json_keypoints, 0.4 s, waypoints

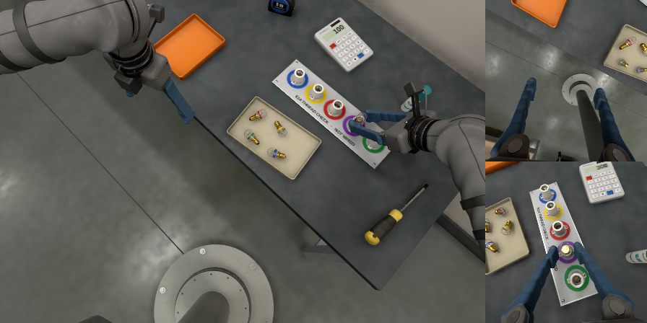R 682 -125 851, 29 53 -79, 87 -49 -1, 34. L 469 292 953, 0 0 -100, 0 -100 0, 124. Camera 283 3 1531, 25 12 -96, 45 -89 0
{"right": {"points": [647.5, -189.1, 945.8, 658.8, -111.9, 850.7, 705.8, -138.1, 850.3]}, "left": {"points": [468.9, 291.7, 1073.0, 469.0, 219.7, 953.1, 468.9, 363.7, 953.0]}}

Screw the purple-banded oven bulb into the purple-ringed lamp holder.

{"right": {"points": [659.6, -178.6, 958.1, 660.6, -122.6, 848.6, 712.9, -129.7, 858.6]}}
